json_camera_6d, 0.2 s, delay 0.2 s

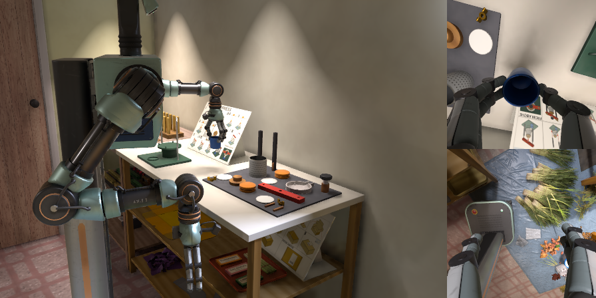R -89 333 1044, 1 98 21, 21 20 -96, 126, tips 0 -75 146, 12 74 147, -12 74 147. L -40 -52 1852, -1 96 26, -73 -19 66, 49, tips 0 33 145, 12 -32 147, -12 -33 146. Base. Camera 1426, 1 -96 -27
{"right": {"position": [-0.089, 0.333, 1.044], "rotation": [0.977, -0.052, 0.207, 0.213, 0.203, -0.956], "gripper": 0.126, "thumb": [0.000, -0.075, 0.146], "index": [0.012, 0.074, 0.147], "middle": [-0.012, 0.074, 0.147]}, "left": {"position": [-0.040, -0.052, 1.852], "rotation": [-0.681, 0.188, -0.708, -0.732, -0.186, 0.655], "gripper": 0.049, "thumb": [0.000, 0.033, 0.145], "index": [0.012, -0.032, 0.147], "middle": [-0.012, -0.033, 0.146]}, "base": [0.000, 0.000, 0.000]}

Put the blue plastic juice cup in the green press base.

{"right": {"position": [-0.089, 0.333, 1.044], "rotation": [0.977, -0.053, 0.207, 0.213, 0.203, -0.956], "gripper": 0.126, "thumb": [0.000, -0.075, 0.146], "index": [0.012, 0.074, 0.147], "middle": [-0.012, 0.074, 0.147]}, "left": {"position": [-0.040, -0.052, 1.851], "rotation": [-0.681, 0.188, -0.708, -0.732, -0.187, 0.655], "gripper": 0.034, "thumb": [0.000, 0.025, 0.144], "index": [0.012, -0.026, 0.146], "middle": [-0.012, -0.026, 0.145]}, "base": [-0.002, -0.009, 0.221]}
